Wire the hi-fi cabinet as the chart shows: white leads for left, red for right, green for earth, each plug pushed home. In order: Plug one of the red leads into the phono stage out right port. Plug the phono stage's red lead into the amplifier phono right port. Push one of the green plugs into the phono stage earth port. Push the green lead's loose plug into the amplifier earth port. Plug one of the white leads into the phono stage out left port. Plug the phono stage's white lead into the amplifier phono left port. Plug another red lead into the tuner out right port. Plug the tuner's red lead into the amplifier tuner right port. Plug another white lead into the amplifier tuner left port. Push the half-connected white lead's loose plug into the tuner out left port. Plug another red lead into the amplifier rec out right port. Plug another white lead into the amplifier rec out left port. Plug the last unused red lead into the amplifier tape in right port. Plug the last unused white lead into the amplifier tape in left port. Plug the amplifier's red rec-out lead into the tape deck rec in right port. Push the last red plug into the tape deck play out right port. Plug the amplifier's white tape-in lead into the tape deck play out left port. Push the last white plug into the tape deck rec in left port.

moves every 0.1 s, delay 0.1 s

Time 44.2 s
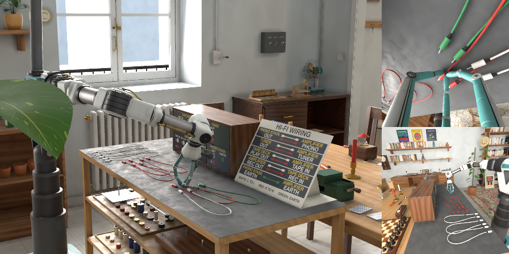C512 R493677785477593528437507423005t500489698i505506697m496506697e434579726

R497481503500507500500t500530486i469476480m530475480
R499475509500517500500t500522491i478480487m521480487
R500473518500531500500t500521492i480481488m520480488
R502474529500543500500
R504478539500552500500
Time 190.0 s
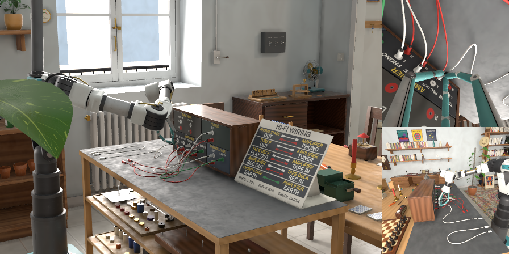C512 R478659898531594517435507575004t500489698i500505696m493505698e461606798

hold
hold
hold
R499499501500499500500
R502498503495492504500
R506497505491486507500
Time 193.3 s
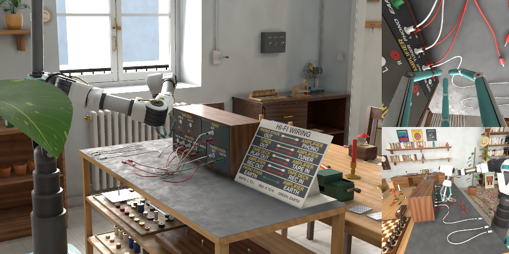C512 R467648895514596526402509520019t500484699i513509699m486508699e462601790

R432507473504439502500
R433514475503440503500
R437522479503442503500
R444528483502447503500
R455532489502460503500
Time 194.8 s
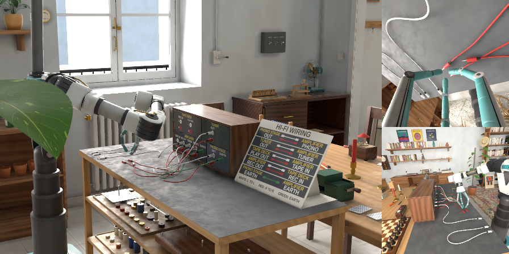C512 R425665881474593525445507416020t500484699i514509699m486508699e456612776

R500515500500502500500
R502530500500503500500
R502537499
R501533499
R499521500
R499511500
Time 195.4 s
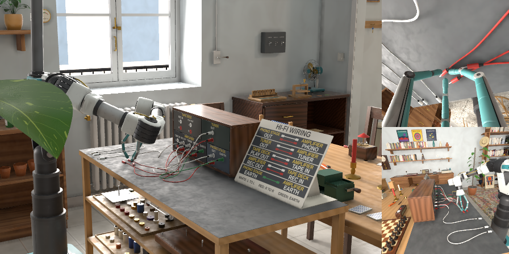C512 R426676881474593525443506418020t500484699i514508699m486508699e454616774

hold
Ri505501503
Ri507501503
Ri508501504
Rt500502500i505500503m502499500
Rt500504500i502499503m504498500
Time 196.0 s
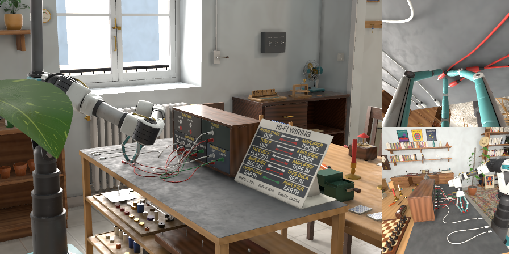C512 R426677880474593525443507418017t500484699i509507697m486508699e454616774

hold
Rt500499500i501499502m503498500
Rt500501500i504500502m501499500
Rt500514495i490492496m515491493
Rt500527489i476484487m530483484
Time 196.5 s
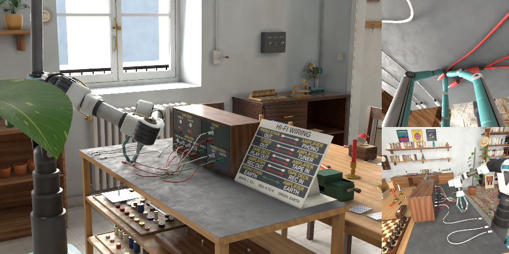C512 R426677880474593525443507418011t500485700i507506697m490506699e454616774

Rt500534484i466478479m537477477
R497500500m533477480
R497495500t500531486i468477480m532476480
R498488500
R499475501500502500500i469477481
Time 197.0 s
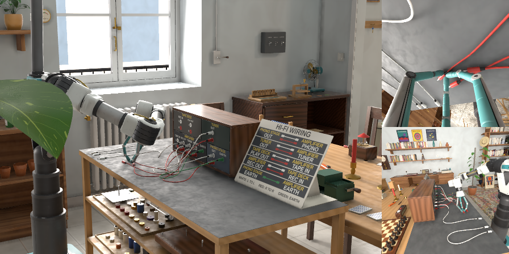C512 R426677881474593526443507418004t500489698i503506696m495506697e454617774

R501463502500506499500t500524491i477481487m524480486
R505448505500517499500t500521492i481483489m521482488e508479499
R511438510500529500500e510474501
R520435517500542500500
R528440524500551500500t500524491i479482488m523481487
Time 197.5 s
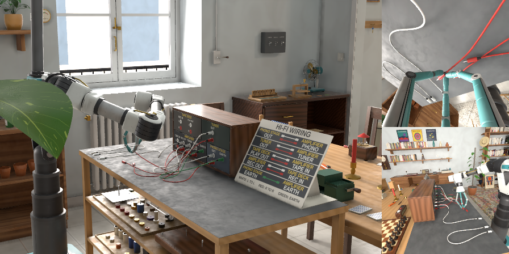C512 R428663882479593529432507427005t500488698i503506696m495505697e457611775

R535452530500556500500t500527489i475480485m527479484
R540465534500559500500t500530487i471478482m530477481
R543480537500561500500t500531486i470477481m532476480
R545493539500561500500t500525490i478481487m524480486
R547507541500561499500t500522491i482483489m521482488
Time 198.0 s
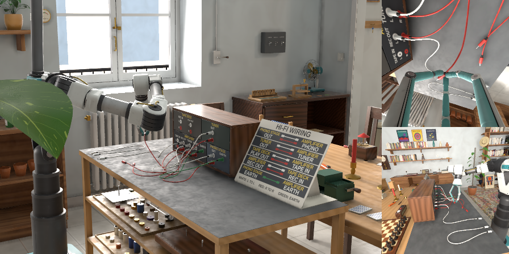C512 R444645894503594535401507491004t500488698i503505696m494505697e461603786

R547519542500560499500t500525490i478481487m525480486
R544531538501555499500t500529488i474478484m528478483
R538540533501547499500t500532486i471476481m532475480
R530544525500533498500
R522543517500520499500
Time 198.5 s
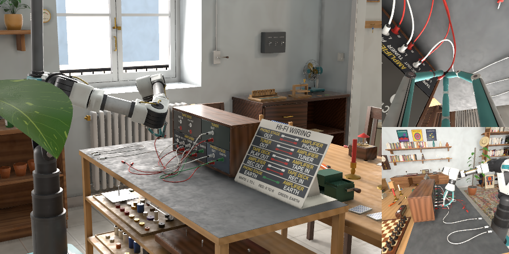C512 R464653908526594523423507563004t500488698i503505696m494505697e460606807

R514536510
R508526505
R504515503t500525490i479480487m523479486
R503507503t500522491i482482489m520481488
R502501503
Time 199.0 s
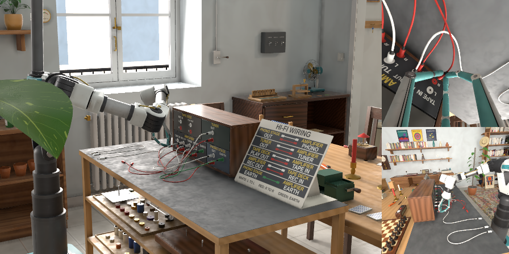C512 R470666913531594517435507576004t500488698i503505696m494505698e458611812

R501500502500500499500
hold
hold
hold
R503499503499498501500t500524491i483482489m519481489
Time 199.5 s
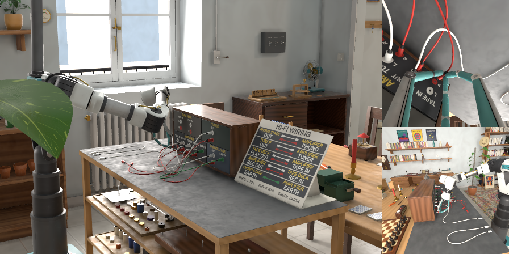C512 R471667913531593518435507576004t500487698i503504696m494504698e458612813

R507499505498497503500
R510499507497497503500
R511499508
R511498508
R511498507
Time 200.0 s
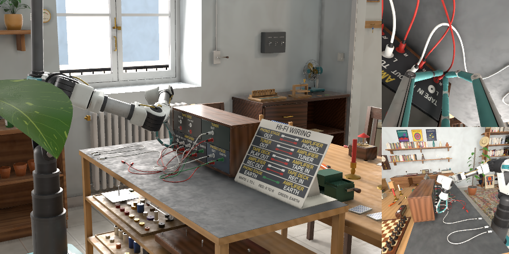C512 R475667915528595516433508574004t500487698i503504696m494504698e458611815

R512498508
R514498508t500528488i478480486m522479486
R512499507t500531486i474477483m525477483
R511498506t500534484i470475479m528475481
Rt500532486i468479481m534479479
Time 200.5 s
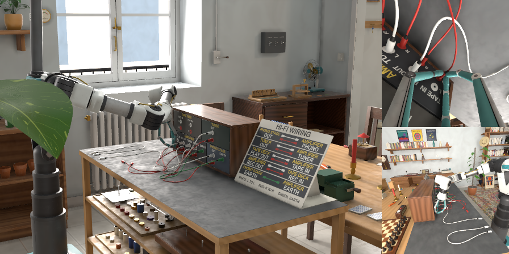C512 R477668917527595515432508573004t500488698i505505696m496505697e457610818

hold
Rm533478478
hold
R504497503t500523490i475483486m525482485
R501498501t500508497i491494496m509494496
R497498499t500499500i500500501m499500500
R494493498t500499500i501500500m499500500
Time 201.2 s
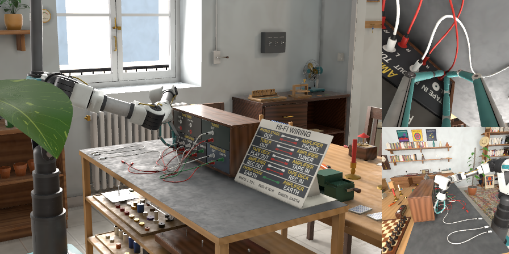C512 R478668917527595515433508573005t500488697i506507697m497506697e457610818

R491489496501499499500t500499500m498501500
R487485495500493499500i500500499
R482483495500485499500t500499500i502501500m497502500
R473482496500471500500t500498501i505501502m494502501
R463483497501458500500i506501502m493501501
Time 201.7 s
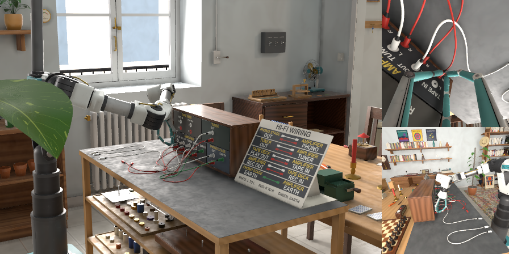C512 R475664916528594518428508569010t500486697i507507697m494508698e458609815

R453483498501448500500t500498502
R445485500501443500500i503500501m497500501
R440487502501441500500m498500501
R437489503501440500500
R435490505501439500500
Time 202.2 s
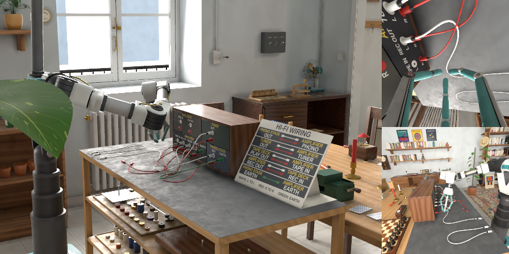C512 R457658917511594532401508511020t500484700i514508699m486509699e460608807

R433492506501439501500
R432493507501439501500
R431495508500439501500
R431496509500439501500
R430497509500439501500
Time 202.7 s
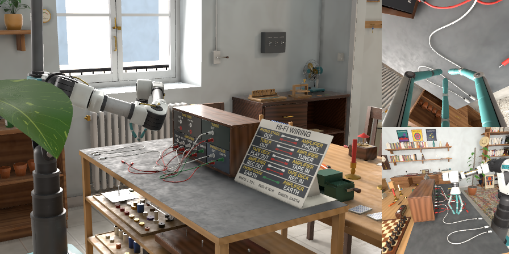C512 R429655918484594530424508435020t500484700i514508699m486508699e459609813

R429499510501439501500
R428501510501439501500
R427504510500439501500
R428506510500440501500
R432509510500442501500
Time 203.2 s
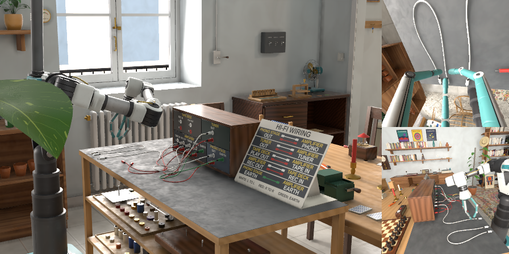C512 R398656921465594505505507400020t500484700i514508699m486508699e450609839

R437511508500447501500
R448514505500459501500
R459515503500472500500
R473514500500485500500
R482513499
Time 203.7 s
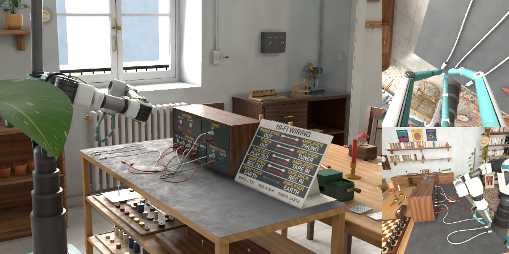C512 R378660922467593485558507419020t500484700i514508699m486508699e440608854

R489511498
R493508498
R496504498
hold
hold
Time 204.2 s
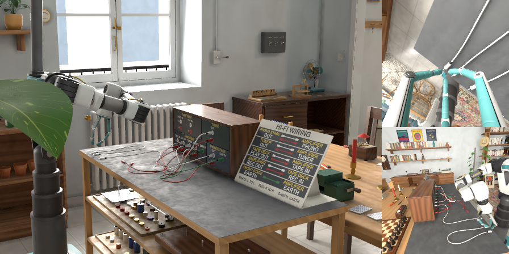C512 R373665921468593483563507423020t500484700i514508699m486508699e437610856

hold
R500516502500497500500
R501531503500495500500
R500538503
R500534502
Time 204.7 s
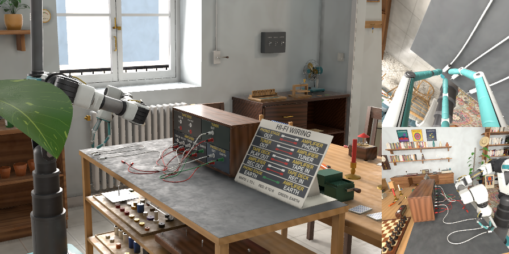C512 R374670921469593482565507425020t500484700i514508699m486508699e437612856

R499522501
hold
hold
Ri505502503
Ri506502503
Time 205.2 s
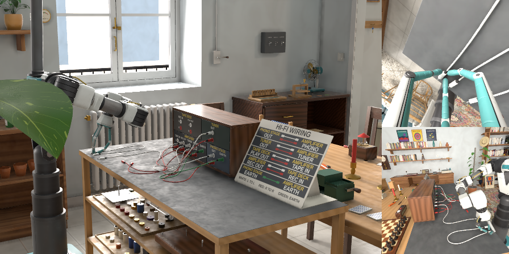C512 R374677922469593482566507425017t500484700i510507697m486508699e436615856

Ri507503504
Rt500503500i504501503m502499500
Rt500506500i501499503m504497500
Ri500499502
R497503499t500502499i504501502m501500500
Rt500513495i490492496m515492494
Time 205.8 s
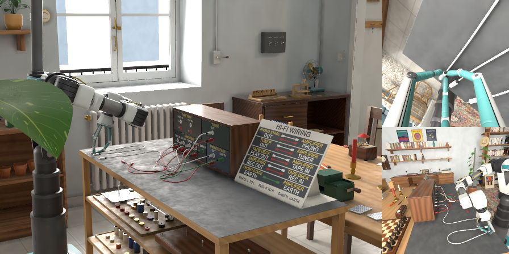C512 R374677922469593482566507425012t500487700i508506698m489507700e436615856

Rt500525489i476484488m529483485
R498502499t500534484i465477479m537477478
R498496499m530476480
R499489499i468476480m529475481
R500480499500505500500m528474481
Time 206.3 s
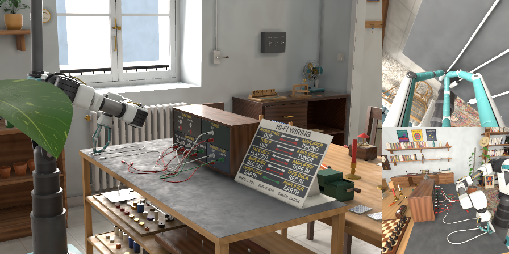C512 R374677922469593481566507425004t500490698i504506696m496507697e435615856

R504472498500512500500t500525490i477481487m520478487
R514466495500526500500t500522491i481482489m517480489
R525462492500540500500t500523491m517480489
R536463489500551500500m516479489
R543466486500558500500e535499442
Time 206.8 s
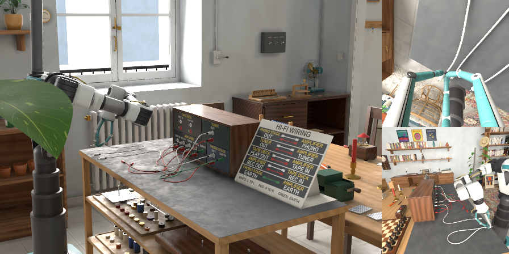C512 R380664921465593494535508407004t500489698i504505696m496506697e444612846

R549472485499561500500
R553477485499563501500t500526489i480481488m518478488
R555481485500563501500t500529487i477479485m521476485
R557484486500563500500t500533485i473476482m525474483
R558487486500563500500t500534484i472476481m526472481
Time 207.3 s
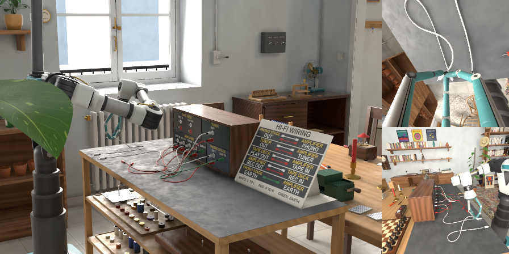C512 R402655917472593523454508412004t500489698i503505696m495506697e456611822

R560490487499563500500t500533485
R561492488500564500500i473476481
R562494489500564500500
R563496490500564500500
R564499492500563500500
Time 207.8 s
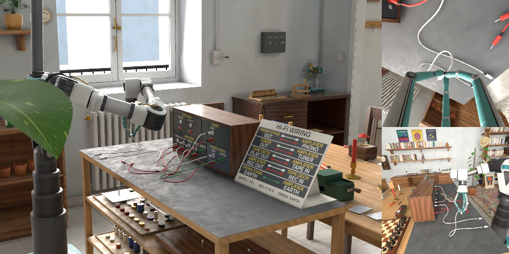C512 R425653914496593536405507469003t500488698i503504696m495505697e459609809

R565501494500563499500i474476482m525472482
R566504496500563499500t501530487i478477485m521474485
R564506498500561499500t501523491i486482491m513478491
R561508501500556499500t501527489i483480488m517476488
R553510503500543499500t501533485i479478486m521474485
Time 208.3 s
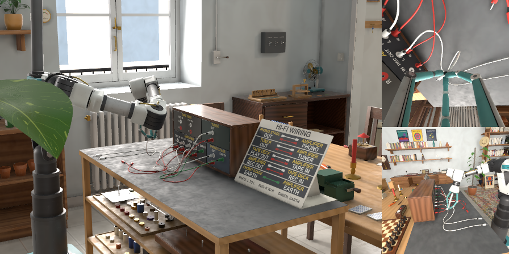C512 R456655911525594525418507557004t500487699i502504696m494504698e460608810

R544510504500528499500t500537482i476476483m525473482
R532510505500515499500t500531487i480477486m521475485
R522508505t500524490i489481491m513479490
R513505505
R508502504t500527489
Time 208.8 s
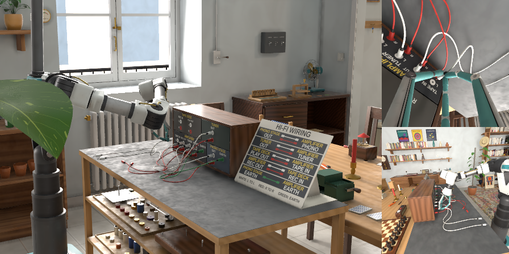C512 R469658912531593518435507575004t500487699i502504696m493504698e459608813

Rt500531487i490481492m512479491
hold
R500499501t500528489
hold
hold
hold
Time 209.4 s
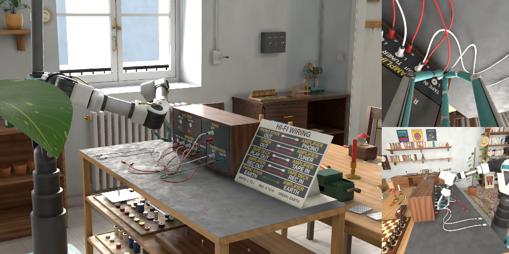C512 R471659913531593518435508575004t500487699i502504696m493503698e459608813

R502499503498497501500t500529488i491480492
R506499506496493503500
R510499508
R511499507497496502500
R511498507
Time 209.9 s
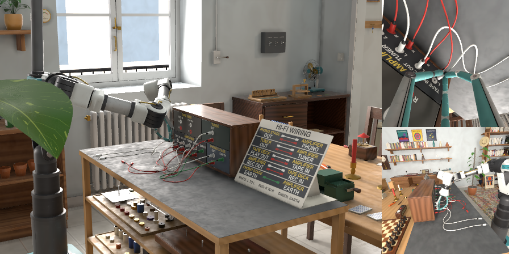C512 R473659915528595516431508571004t500487699i502503696m493503698e459607815

R511498507
R512498508
R514498508i489478491m513479490
R512498507t500532486i485476488m517477487
Rt500535484i481473484m520474485
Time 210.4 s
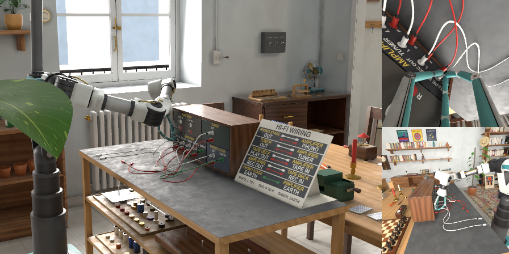C512 R477659917527595515430509571004t500488698i504504696m495504698e458606818

Rt500534485i469480480m534480478
hold
Rm533478478
Rt500530486m532478478
Rt500523491i476482486m525482485
R500499501t500508498i491494497m509494496
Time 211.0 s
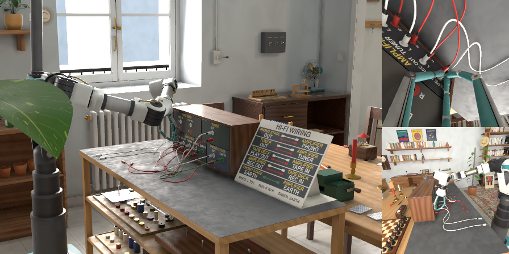C512 R478659917527595515430509571004t500490697i504506697m497506697e458606819

R496498499t500499500i500500501m499500500
R494494497t500499500i501500500m498501500
R491489495500499499500t500498500i501500499m498501500
R485482490500495499500m499501500
R480476484501490499500t500498500i503501500m495502500
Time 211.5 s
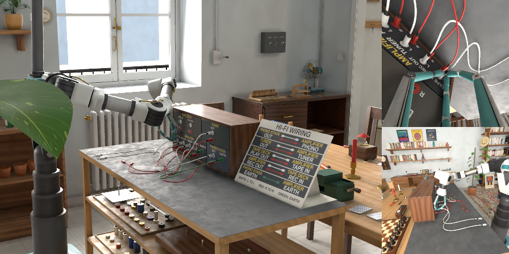C512 R476656916528595516429509570008t500487698i507507697m494507698e459605817

R470474472501481500500t500498501i505501502m494502501
R462474460501473500500t500497501i506501502m494501501
R454479447501465500500t500498501m496500501
R449485439501461500500t500498501i503500501
R446493435501459500500
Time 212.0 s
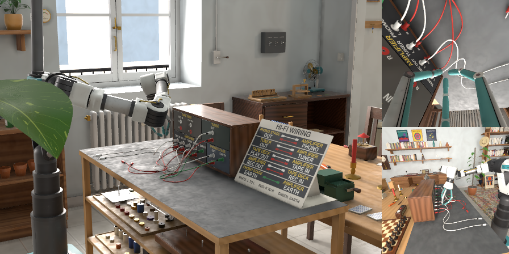C512 R464648904522594525412509546018t500484699i513508699m487508699e461604804

R445499433501458501500m499500501
R445506434501457501500
R447513435501457501500
R450521439501458502500
R454529446501461502500
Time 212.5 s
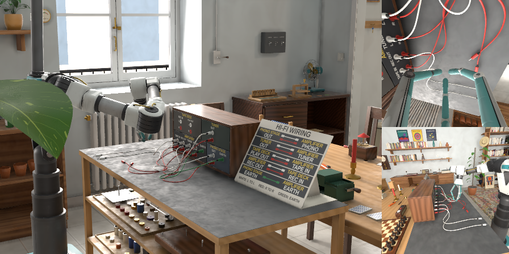C512 R441651876503593535401509486020t500483699i514508699m486509700e456604766

R463533459501470502500
R473533473500480501500
R483527486500489501500
R490521494
R494514499
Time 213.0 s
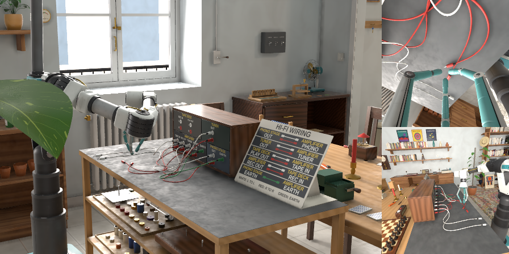C512 R430662865492593535409507459020t500483699i514508699m486509700e451604753

R496509501
Re499498498
R498502502
hold
hold
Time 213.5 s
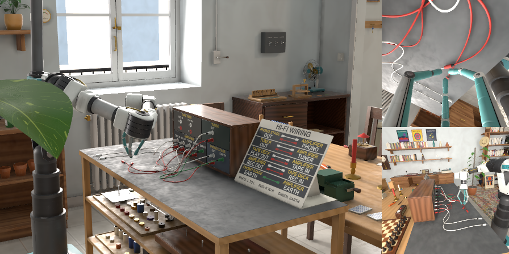C512 R429665865491593535409507458020t500483699i514508699m486509700e450605753

hold
R498498500500506500500
R497497499500513500500
R495497497500523500500
R494496496500529500500
R494497497500529500500
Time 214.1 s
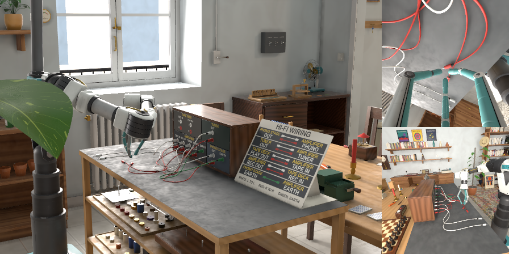C512 R429665865495593536405507469020t500483699i514508699m486509700e450605752

R494498498500525500500
R496500500
R497501502500509500500
R498501502
hold
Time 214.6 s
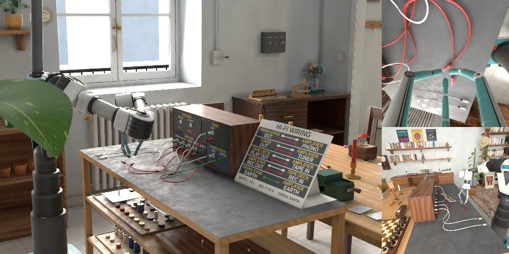C512 R428665864506593536400507499020t500483699i514508699m486509700e450607754

hold
hold
R499515517492510504500t500498500i502501500m498501500
R500529530485519508500e515531565
R500534531484519508500i502501500
